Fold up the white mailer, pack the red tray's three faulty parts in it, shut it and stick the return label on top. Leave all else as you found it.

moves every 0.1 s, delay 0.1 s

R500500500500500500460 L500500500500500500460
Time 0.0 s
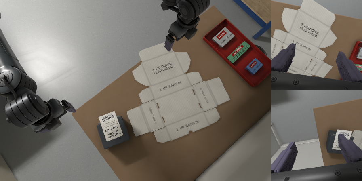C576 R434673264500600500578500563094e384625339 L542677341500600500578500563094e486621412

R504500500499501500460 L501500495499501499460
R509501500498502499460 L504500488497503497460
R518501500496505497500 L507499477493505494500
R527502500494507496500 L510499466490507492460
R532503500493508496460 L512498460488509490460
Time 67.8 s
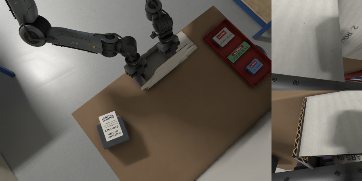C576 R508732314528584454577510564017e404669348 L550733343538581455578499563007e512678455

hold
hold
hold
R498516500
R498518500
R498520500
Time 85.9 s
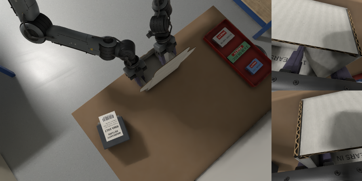C576 R508733313530586460579501562014e404671352 L543730341532585458579500562057e532672454

hold
hold
L502501502500500500490
L505501503501500499490
L511501506502500497460
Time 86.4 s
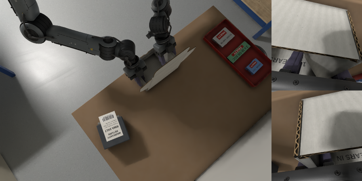C576 R508733313530586460579501562014e404671353 L543730341533585458579500561056e533671454

L515500508501500496460
R498509500 L512499506501500497490
L508501505501499498490
L503503503501499498491
L502501502501500498492
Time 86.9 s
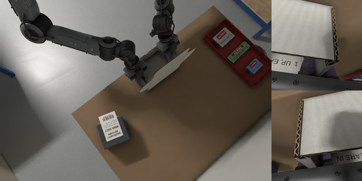C576 R508733313531587460579500561014e404672353 L548730343535584459579497561017e535671456

L500500501501500499470
hold
hold
hold
hold
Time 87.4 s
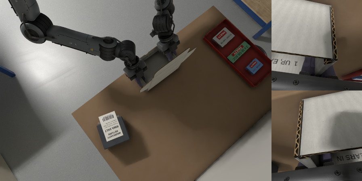C576 R508733313530587460579500561014e404672353 L548730343535584458579497561013e535671456

hold
hold
L501503502502499498508
L501505502
L501507502503499496500
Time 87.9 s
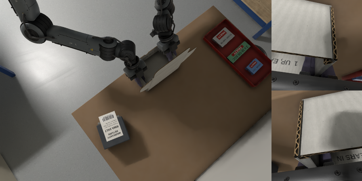C576 R508733313530587460579500561014e404672353 L548731343534584458579498561013e535671456

L502510503504499495500
L502512503505499495508
L501515503504500495508
L501519503503500496508
L500523503
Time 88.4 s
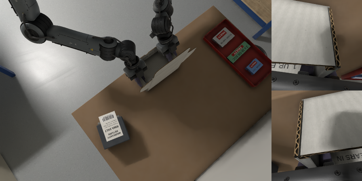C576 R508733313530587460579501561014e404671353 L549732343539584461579491561017e536670454

L500522503501500498508
hold
L500516502
L501512502
L501510502
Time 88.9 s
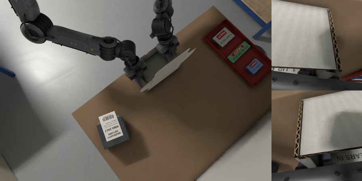C576 R508733313530587460579501561014e404671353 L549733344538585463579491561017e535670453

L501508501
hold
hold
R497509501499499500526 L501508501499500496523
hold
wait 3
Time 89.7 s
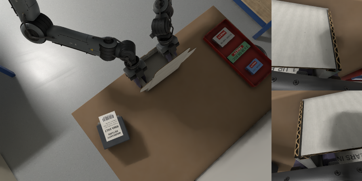C576 R508733313530587461579501562032e404672353 L549733344538585464579490560027e535670453

hold
R497503501 L498504502498500499500
R496495503498500499500 L497496503498500500500
R495481505497501498500 L494482505497500502500
R495464506497501497500 L491464505496500504500
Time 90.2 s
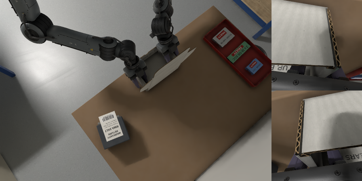C576 R508733314530587461579501562040e403672353 L549732344539585464579490561040e536670454

R496457506498500497500 L492458506497501505500
R495460507498500498500 L493463509500502506500
R494469509498500498500 L493473514505504506500
R494477510498500498500 L495483517509507506500
R493483511498499499500 L497490519511508507500
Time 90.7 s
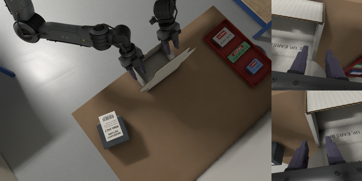C576 R505713318534584457579500561040e397672353 L544713350529588462582498558040e525675460

R494486511498499499500 L497494520513508507500
R495489509498499499500 L496496517511507505500
R497492505 L497496511507505503500
R499495503500500499500 L499498507505503502500
hold
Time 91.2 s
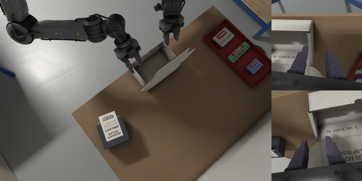C576 R502705323536581455578500563040e392670351 L543709359515596476589498546040e504679452

hold
R500501500
hold
B499501498
B498503492
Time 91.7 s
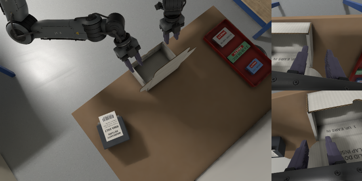C576 R502705323536581455578500562040e392670351 L543709360514597478589497545040e503678451

B496506483
B494510474
B492514466
B490518458
B489520450
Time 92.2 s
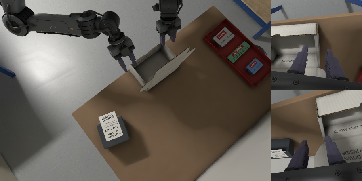C576 R493705324532581452583500555040e387670360 L537709356512597477593497537040e506678451

B487523443
B486526437
B485528432
B484529428
B484531424
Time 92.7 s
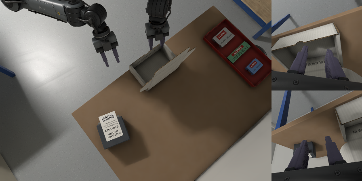C576 R473705330520581446594500534040e378670388 L523709351506597475599497514040e514678450

B484532422
B483533420
B482533420
B483533420
B483532422
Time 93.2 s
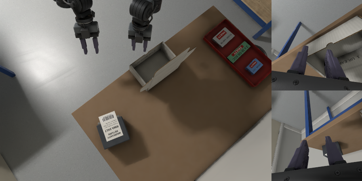C576 R449705344503581442600500504040e376670427 L503709348498597475599497484040e524678446

B484531423
B484530427
B485528431
B486526436
B487524442
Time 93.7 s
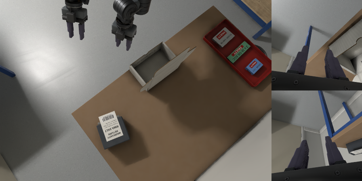C576 R431705362487581444597500476040e385670463 L485709352491597476590497457040e532678439

B488521449
B490518456
B492514464
B494511472
B495507481
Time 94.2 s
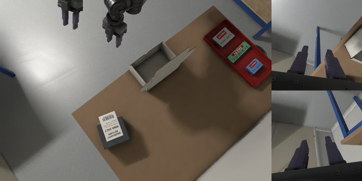C576 R424705376477581447591500460040e397670485 L475709356487597478581497442040e537678434

B496503489
hold
hold
hold
hold
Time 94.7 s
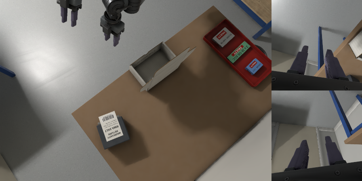C576 R422705378475581447590500457040e399670489 L472709357487597478579497439040e537678433

hold
hold
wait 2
Le505501499
hold
Le509501498
